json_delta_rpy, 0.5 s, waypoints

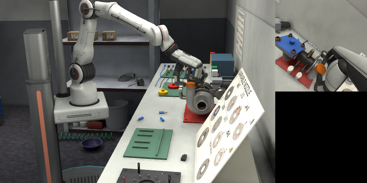R 555 -380 989, 6 -2 -100, 96 -29 6, 26, tips 24 34 154, 24 98 156, 9 64 89, -15 61 80, -31 59 72. Base. Camera 27 -1835 1450, 17 94 -30, 98 -19 -3

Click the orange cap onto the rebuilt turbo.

{"arm": {"position": {"x": -0.4, "y": -0.4, "z": 0.3}, "rotation": {"roll": 0.0, "pitch": -0.1, "yaw": 0.0}, "grip": 0.21, "thumb": {"thumb_x": 0.0, "thumb_y": -1.7, "thumb_z": 0.0}, "index": {"index_x": 0.0, "index_y": 1.3, "index_z": 0.0}, "middle": {"middle_x": 0.0, "middle_y": 0.1, "middle_z": 0.0}, "ring": {"ring_x": 0.5, "ring_y": -0.2, "ring_z": 0.4}, "little": {"little_x": 0.6, "little_y": -0.1, "little_z": 0.1}}}
